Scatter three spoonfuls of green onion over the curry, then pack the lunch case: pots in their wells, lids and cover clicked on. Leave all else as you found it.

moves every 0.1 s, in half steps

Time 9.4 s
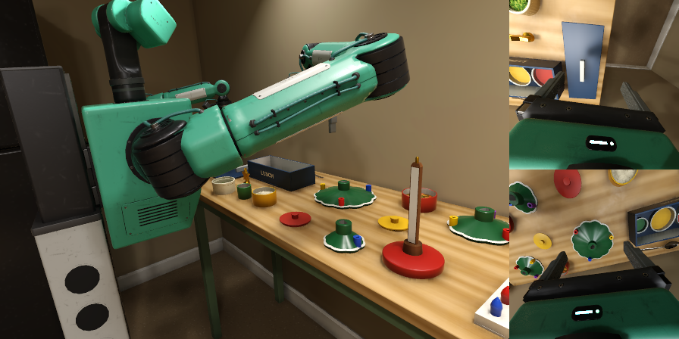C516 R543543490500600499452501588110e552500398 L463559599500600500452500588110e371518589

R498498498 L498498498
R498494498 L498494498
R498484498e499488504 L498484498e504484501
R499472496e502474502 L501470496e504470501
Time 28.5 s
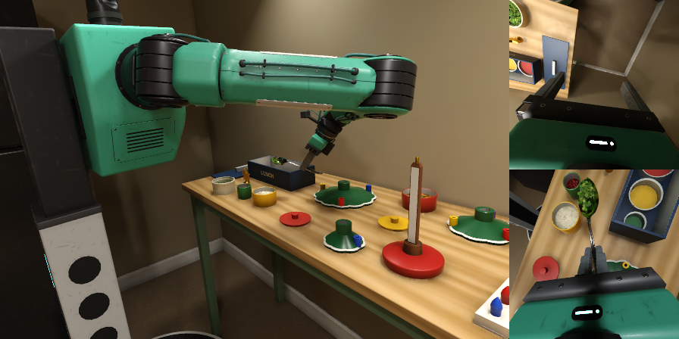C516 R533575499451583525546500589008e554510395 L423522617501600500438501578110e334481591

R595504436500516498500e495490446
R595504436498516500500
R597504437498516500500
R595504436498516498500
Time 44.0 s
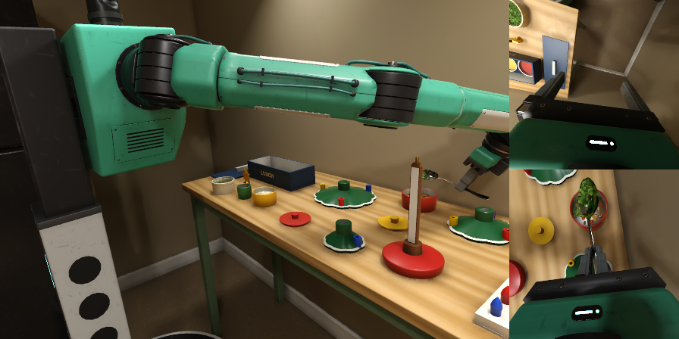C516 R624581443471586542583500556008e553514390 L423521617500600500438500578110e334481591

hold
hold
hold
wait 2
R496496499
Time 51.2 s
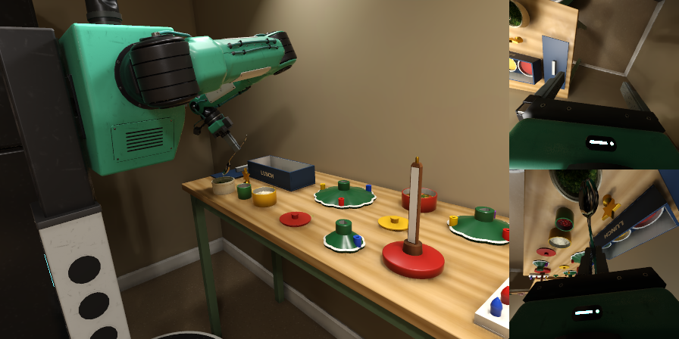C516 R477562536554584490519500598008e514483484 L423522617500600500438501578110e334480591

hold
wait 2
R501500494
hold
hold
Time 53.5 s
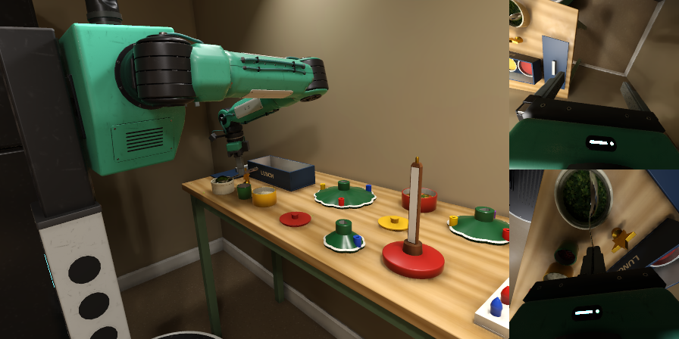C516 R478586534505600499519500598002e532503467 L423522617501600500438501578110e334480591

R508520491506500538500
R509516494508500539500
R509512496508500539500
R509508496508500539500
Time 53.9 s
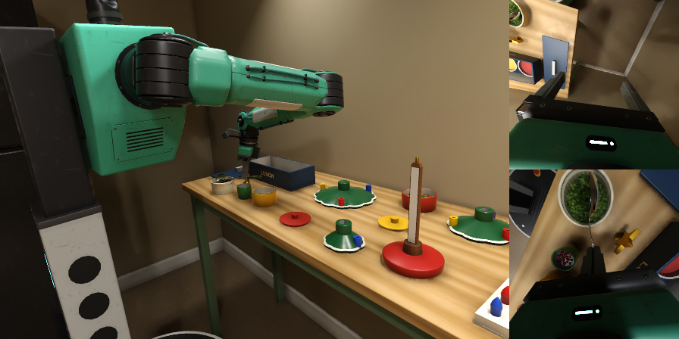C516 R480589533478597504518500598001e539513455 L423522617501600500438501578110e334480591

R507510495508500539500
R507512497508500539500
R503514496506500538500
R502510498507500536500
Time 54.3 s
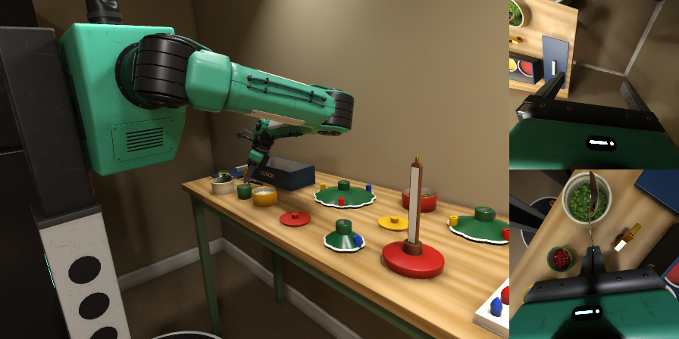C516 R481592533452587509518500598001e542524444 L423522617501600500438501578110e334480591

R501496496507500526500
R503480495505502517500
R515464487
R532454476500504502500
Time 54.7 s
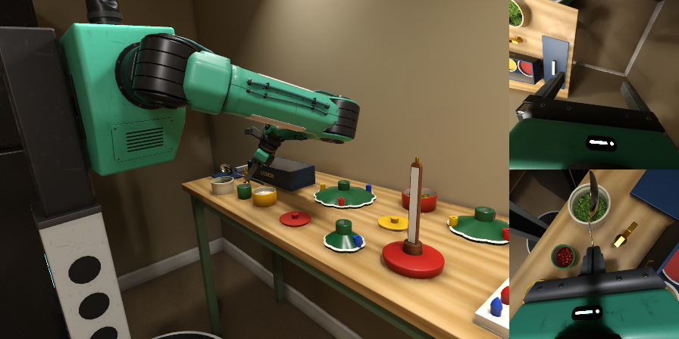C516 R483588531443581512520500598001e543528438 L423522617501600500438501578110e334481591

R552442464500508500500
R569438453500512500500
R581444445498514498500
R588456443498514498500
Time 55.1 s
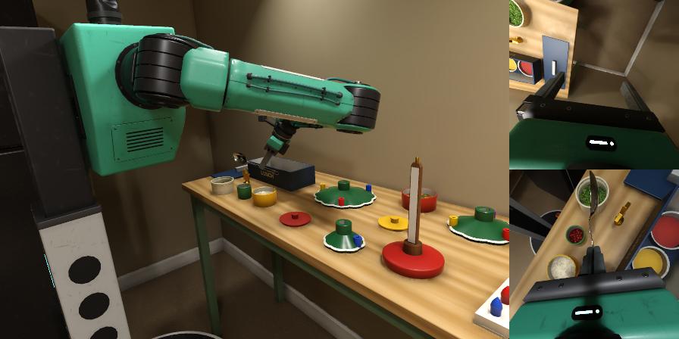C516 R498576522445582516528500596001e550521424 L423522617500600500438501578110e334480591

R590476441500514500500
R595490438500514500500e515482419
R595500436498514498500e510482422
R597502439498516498500e505486426
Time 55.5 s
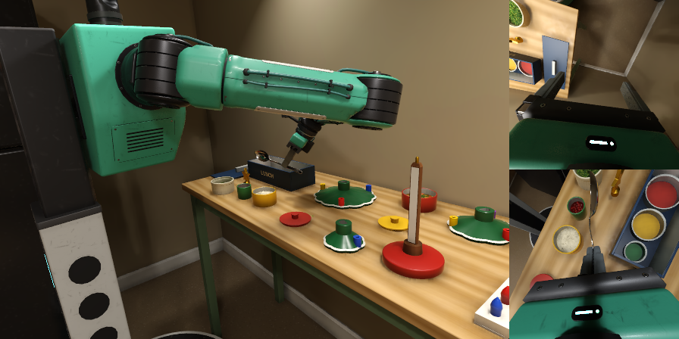C516 R518574509448583522538500592001e553517407 L423521617501600500438501578110e334481591

R595504438498516498500e501492429
R595504436500516498500e498492430
R597504437500514498500
R597504437498514498500
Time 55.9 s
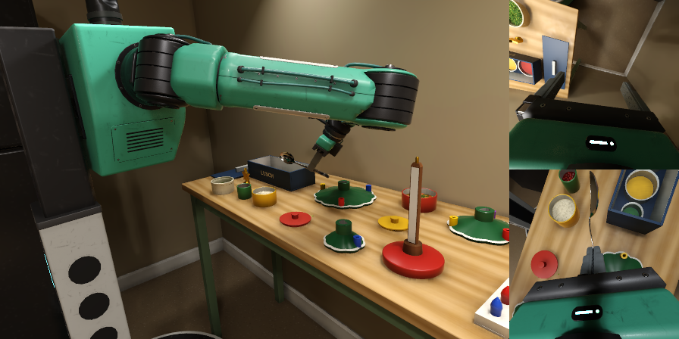C516 R538576496451583527548500588001e552515391 L423522617501600500438501578110e334481591

R597504439498516498500
R595504438498516498500
R595502436500516500500
R595502436500514500500
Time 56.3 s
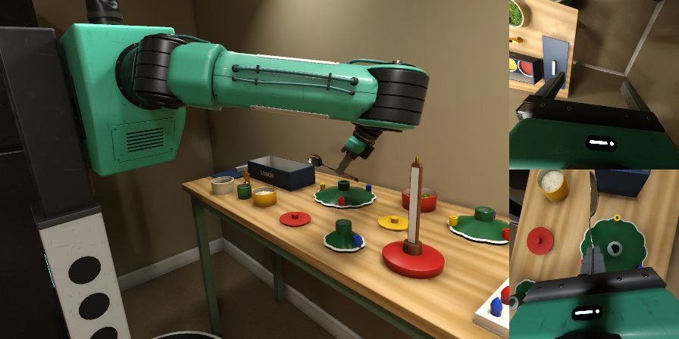C516 R559576483455584532558500581001e551514381 L423522617500600500438501578110e334481591

R597504437498514498500e495490474
R597504439498516498500e498486481
R597502439498516498500e497492485
R595504438498516498500
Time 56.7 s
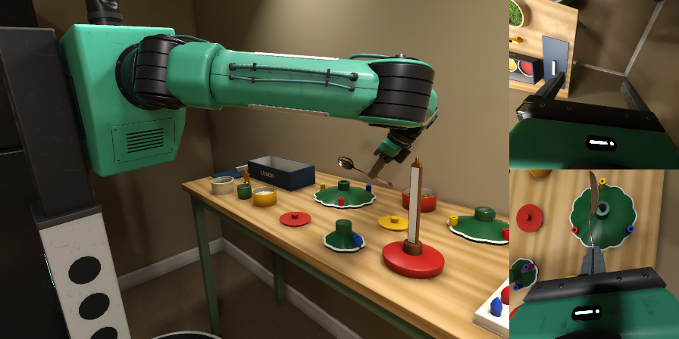C516 R579577471460584536567500574001e550512375 L423522617500600500438500578110e334481591

R595502436498516498500
R595504436498516498500
R595504438498514498500
R595504438498514498500
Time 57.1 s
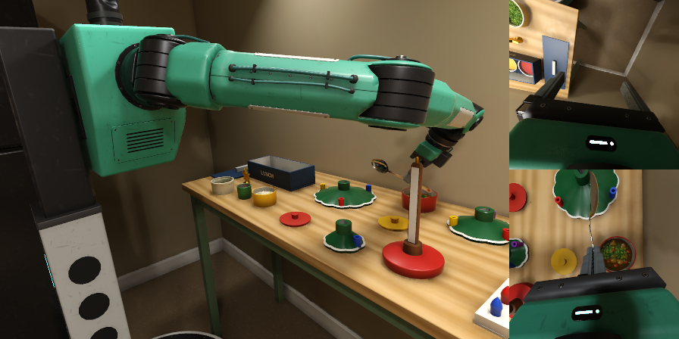C516 R600579458465585539575500567001e550512375 L423521617500600500438500578110e334481591

R595504438498516498500
R592502440498516498500
R582502448498514498500
R569504455498512498500
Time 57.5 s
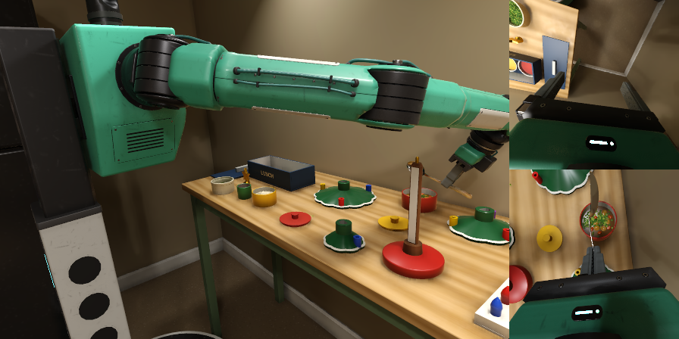C516 R618580446470586542581500558001e551513383 L423521617500600500438500578110e334481591

R547506469
R526506483498504500500
R509502494
hold
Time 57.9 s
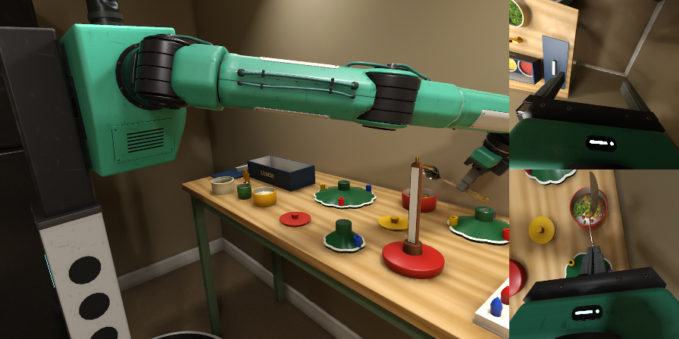C516 R624581442471586542583501556001e553514391 L423522617500600500438500578110e334481591

hold
hold
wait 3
R496498501
R494496501
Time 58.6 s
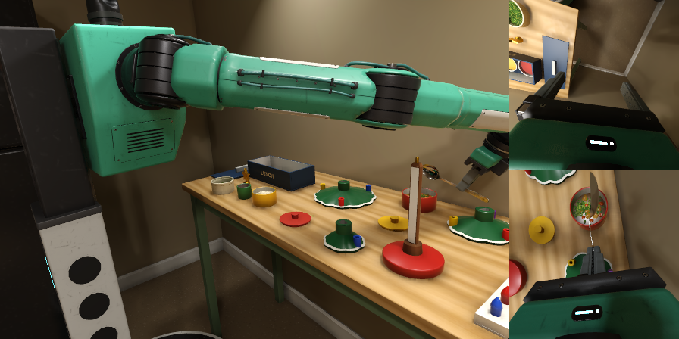C516 R624581443471586542583501556001e553514391 L423521617500600500438500578110e334481591

hold
hold
hold
R483498505500498498500
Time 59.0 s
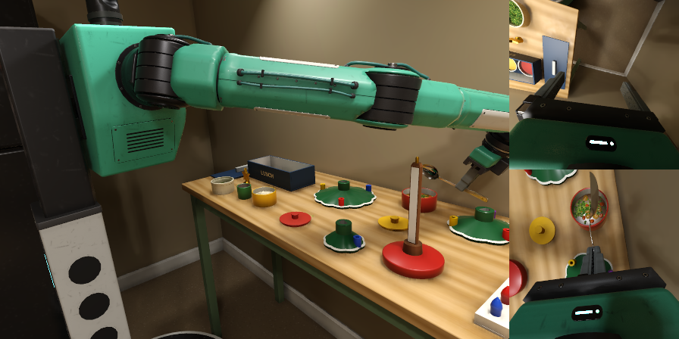C516 R624581443471586542583501556001e553514390 L423521617500600500438500578110e334481591

R465496509498496498500
R437492516497494495500e490484430
R412488520495492495500
R397488525493490496500
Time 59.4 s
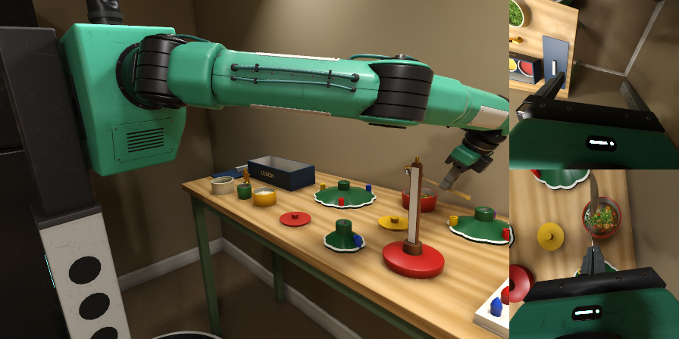C516 R612580446472588538581500559001e550511376 L423521617500600500438500578110e334481591

R392490526491488496500
R392492528490488498500
R392494528490488500500
R392496528489488502500
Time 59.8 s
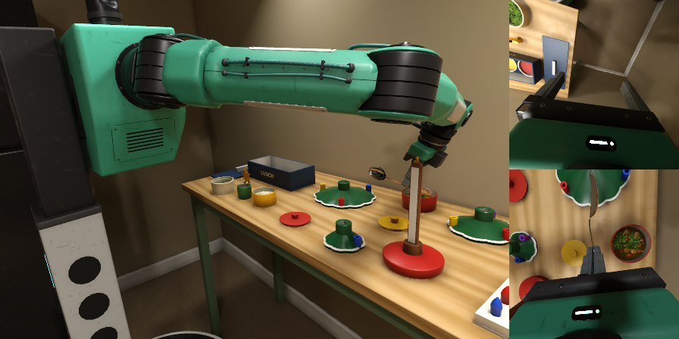C516 R590579452472591529575502566001e547508365 L423522617500600500438500578110e334481591

R392496528487488501500
R392498526487488503500
R392502526485488505500e508494518
R390504526484490507500
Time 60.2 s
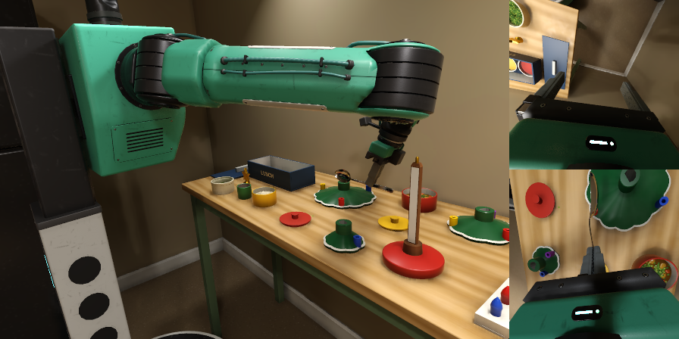C516 R567579458468593517569510571001e547507365 L423521617500600500438500578110e334481591

R392504526484490507500
R393508525484490507500
R399514522484490507500
R423530517489492506500
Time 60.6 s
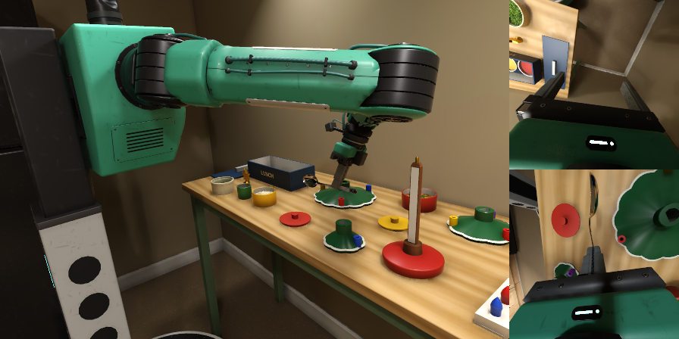C516 R545581463464593504564522574001e549508371 L423522617500600500438500578110e334481591

R451548510493496505500
R477550503
R494540499
R500520498500500500500
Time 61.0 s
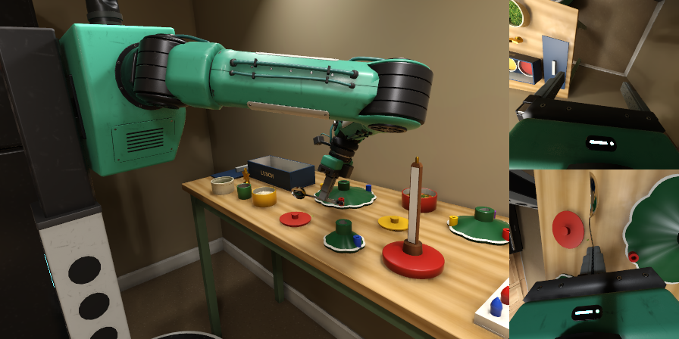C516 R539590465462592500562526574001e550513376 L423522617500600500438500578110e334481591

hold
hold
hold
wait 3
R501500496
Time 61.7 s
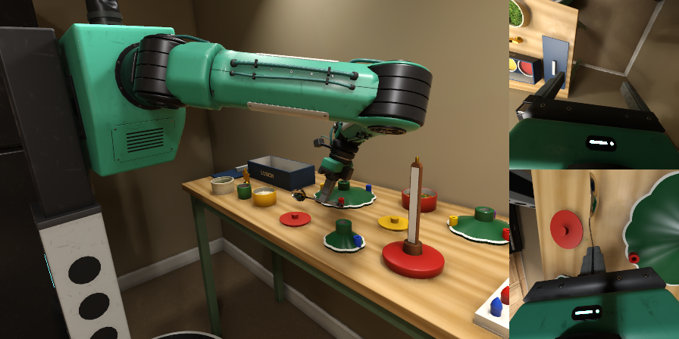C516 R539591465462592500562526574001e550513376 L423522617500600500438500578110e334481591

hold
hold
R500498498
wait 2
R498508498
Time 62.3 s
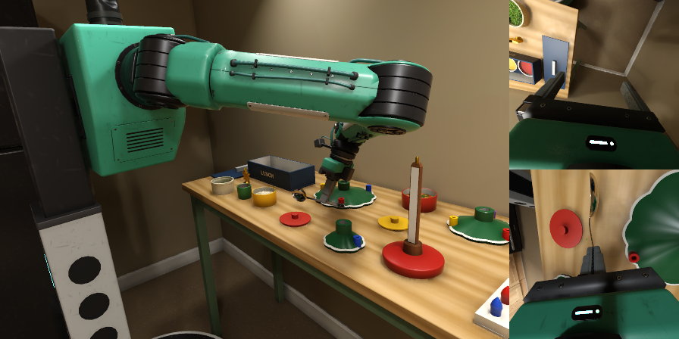C516 R539592465462592500562526574001e550513376 L423522617500600500438500578110e334481591

R498520498
R498532498
R500534498e501510513
R498530498
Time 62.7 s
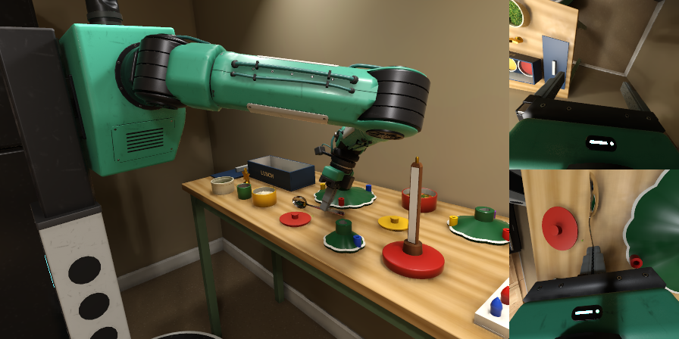C516 R539598464461592500561526574002e549515377 L423522617500600500438500578110e334481591

R500520500500500498500
R498512498
R498508498498500498511
hold
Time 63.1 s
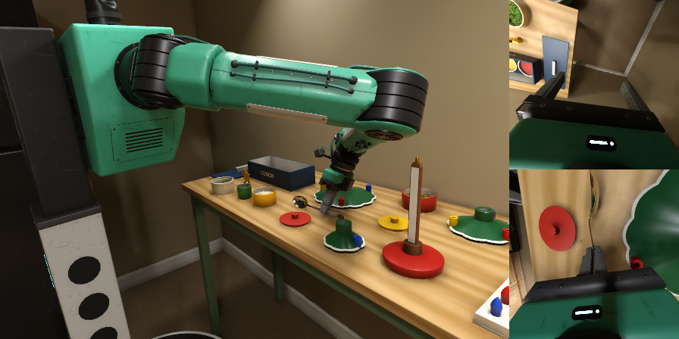C516 R539600464461592499561526574012e550516378 L423522617501600500438501578110e334481591

hold
hold
hold
hold
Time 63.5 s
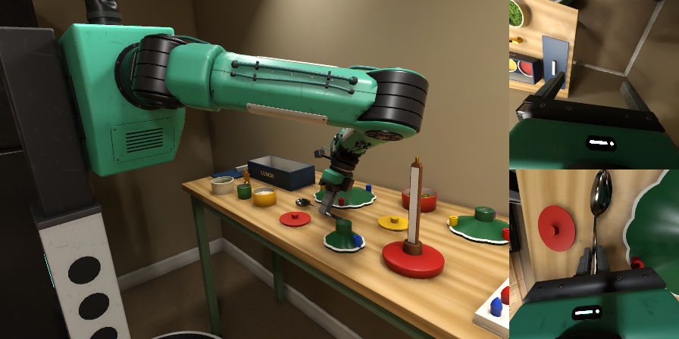C516 R539600464462592499562526574012e550516378 L423522617500600500438501578110e334481591

R500504498502500498512
R500502500510500492500
R504502503517500485523
R505504505522500482500
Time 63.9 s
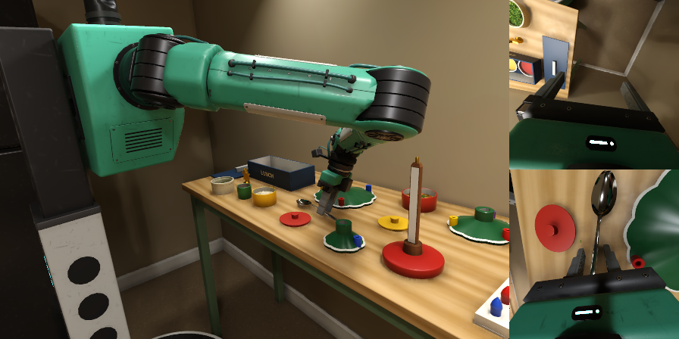C516 R539600464468595507563516576034e549516374 L423521617501600500438501578110e334481591

R507504506522500482512
R504502503519500486500
R500500502514500491500
R498498500508500493500
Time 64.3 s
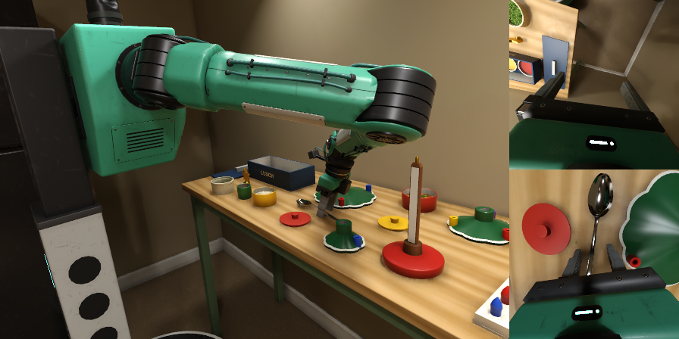C516 R540601466477596518564501577048e547515368 L423522617500600500438500578110e334481591

R500494498
R500484498
R498470500500500500496
R493446503500502500500
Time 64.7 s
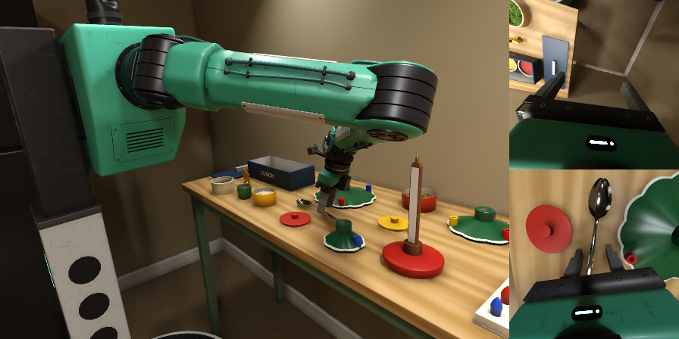C516 R540596466478596518564500577044e546514367 L423522617500600500438500578110e334481591

R490424508498508500500
R486410518498514498500e507470506
R480408526496518497500e511468515
R478412528496518497500e512472521
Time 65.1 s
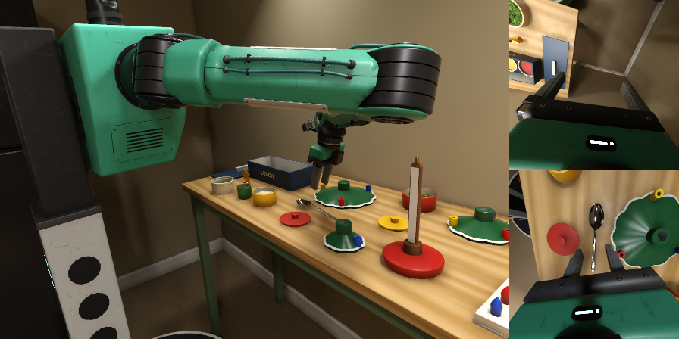C516 R538580469481596519570500571044e547508367 L423521617500600500438500578110e334481591

R481420525496516497500e512474523
R484440517498512498500
R490462510498508500500
R495482503
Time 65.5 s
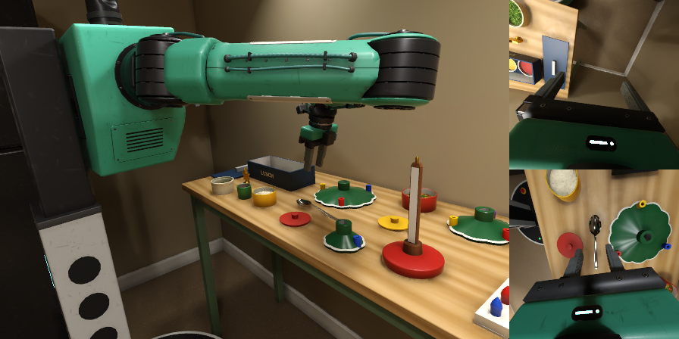C516 R534567474485597518577500564044e549504370 L423522617500600500438500578110e334481591

R498494500500502500500
hold
hold
hold
R503512495504502503484
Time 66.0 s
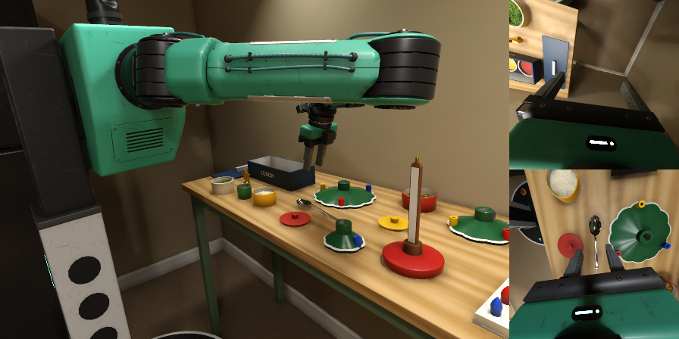C516 R534567474485597519577500563044e549504371 L423522617500600500438500578110e334481591

R507528487507504506500
R513554476512508509500
R517574469518512512500
R520590463521514515500
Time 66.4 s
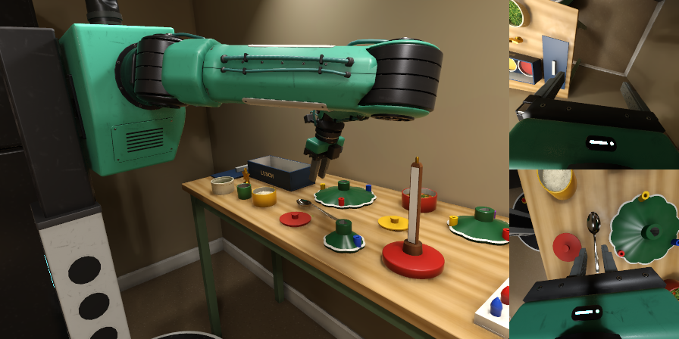C516 R537577470480594527581500559028e546508363 L423522617500600500438501578110e334481591

R520594465521514515500
R515590477516510510500
R509580488509504504500
R501558496
